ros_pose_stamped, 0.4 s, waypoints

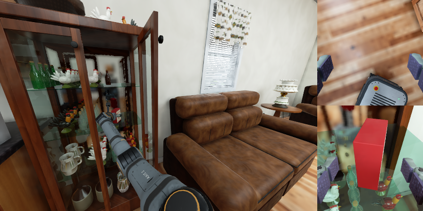R 698 -711 957, 46 -85 -26, -88 -48 0, 92. L 385 329 1002, 45 17 -88, 44 -89 6, 106. Camera 86 -88 1265, 33 -90 -27, -94 -35 0
right_pose: {position: {x: 0.6978, y: -0.7108, z: 0.9571}, orientation: {x: 0.683, y: -0.404, z: 0.523, w: 0.310}}
right_gripper: {position: 0.0920}
left_pose: {position: {x: 0.3853, y: 0.3294, z: 1.0022}, orientation: {x: -0.941, y: -0.228, z: -0.248, w: 0.028}}
left_gripper: {position: 0.1060}

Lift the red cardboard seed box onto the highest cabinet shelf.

right_pose: {position: {x: 0.7094, y: -0.7282, z: 0.9496}, orientation: {x: 0.683, y: -0.400, z: 0.526, w: 0.311}}
right_gripper: {position: 0.0760}
left_pose: {position: {x: 0.3854, y: 0.3291, z: 1.0021}, orientation: {x: -0.941, y: -0.228, z: -0.249, w: 0.028}}
